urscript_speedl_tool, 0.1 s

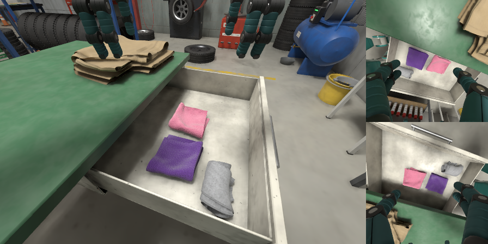R 102 60 296, -5 100 4, 2 4 -100, 107, tips 0 -63 146, 12 61 147, -12 61 147. L -114 59 296, 5 100 5, 0 -5 100, 107, tips 0 63 146, 12 -61 147, -12 -62 147. Base. Head 0 43. Camera 1039, 0 68 73, 100 0 0

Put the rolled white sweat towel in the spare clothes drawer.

speedl(in_tool([0.000, 0.000, 0.000, 0.00, 0.00, 0.00]), a=5) # right
rq_move(37) # right
set_thumb([0.000, 0.000, 0.000]) # right
set_index([0.000, 0.000, 0.000]) # right
set_middle([0.000, 0.000, 0.000]) # right
speedl(in_tool([0.000, 0.000, 0.000, 0.00, 0.00, 0.00]), a=5) # left
rq_move(37) # left
set_thumb([0.000, 0.000, 0.000]) # left
set_index([0.000, 0.000, 0.000]) # left
set_middle([0.000, 0.000, 0.000]) # left
set_base([0.012, 0.012, 0.20])
set_head([0.00, 0.00])
